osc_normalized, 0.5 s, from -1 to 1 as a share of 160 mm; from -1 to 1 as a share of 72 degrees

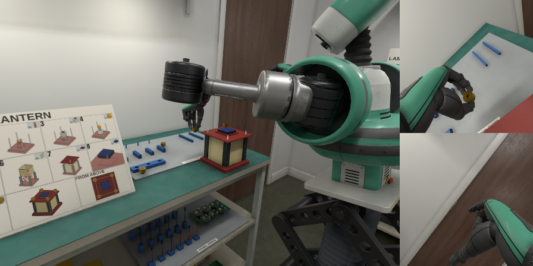R 564 -382 329, 65 0 -76, 76 -1 65, 72, tips 16 -12 123, 15 106 123, 6 44 74, -10 40 66, -21 39 59. L 584 129 134, 1 -1 -100, -99 12 -1, 17, tips 15 -30 124, 24 -62 126, 6 -63 125, -10 -43 56, -22 -42 51. Base. Camera -177 728 416, 73 -61 -30, -63 -78 4

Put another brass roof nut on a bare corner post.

[0.000, 0.000, 0.000, 0.000, 0.000, 0.000, -0.49, 0.000, 0.000, 0.000, 0.000, 0.000, 0.000, 0.000, 0.000, 0.000, 0.000, 0.000, 0.000, 0.000, 0.000, 0.000, -0.212, 0.004, 0.208, 0.005, 0.003, 0.262, 0.95, 0.000, 0.000, 0.000, 0.000, 0.000, 0.000, 0.000, 0.000, 0.000, 0.000, 0.000, 0.000, 0.000, 0.000, 0.000, 0.000, 0.000, 0.000]
